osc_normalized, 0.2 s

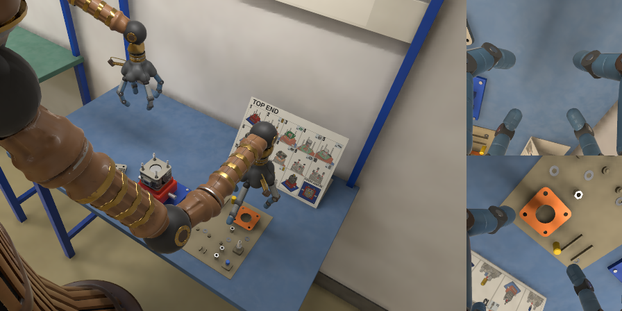R 689 -204 136, 0 0 -100, -34 94 1, 103, tips 0 -61 179, 143 0 160, 0 61 179, -146 0 157. L 600 397 215, 0 0 -100, 6 100 0, 103, tips 0 61 179, 61 0 179, 0 -61 179, -61 0 179. Base. Camera 72 -745 1108, 49 52 -69, 78 -62 9

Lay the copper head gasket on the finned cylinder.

[-0.003, 0.000, -0.169, 0.000, 0.000, 0.000, -0.05, 0.000, 0.000, 0.000, 0.000, 0.000, 0.000, 0.000, 0.000, 0.000, 0.000, 0.000, 0.000, 0.000, 0.000, 0.000, 0.000, 0.000, 0.000, -0.05, 0.000, 0.000, 0.000, 0.000, 0.000, 0.000, 0.000, 0.000, 0.000, 0.000, 0.000, 0.000, 0.000, 0.000, 0.000]
